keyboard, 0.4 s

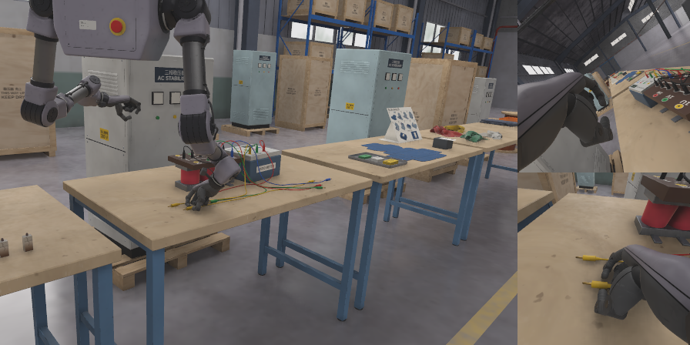R -219 555 1472, -37 87 -32, -50 11 86, 10, tips 15 29 108, 22 64 109, 5 44 74, -11 40 66, -27 38 59. L -534 268 1832, 48 80 37, -59 60 -53, 10, tips 15 -29 108, 22 -64 109, 5 -44 75, -11 -40 66, -27 -37 59. Base. Camera 552, 2 26 97, 100 -7 0

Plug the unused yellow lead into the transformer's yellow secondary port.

R> x7 thumb 0 5 0 index 0 -6 0
